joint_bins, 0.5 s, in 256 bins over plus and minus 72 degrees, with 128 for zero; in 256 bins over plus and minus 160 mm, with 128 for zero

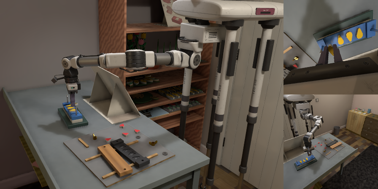R joints -15 97 103 73 -101 -80 -48, 822 -213 115, -1 0 -100, -13 -99 0, 16. Torso joints 681. Base. Camera 1135 1133 677, -45 -82 -35, -88 47 3

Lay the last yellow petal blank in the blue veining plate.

130 124 132 125 130 132 131 31 126 128 128 128
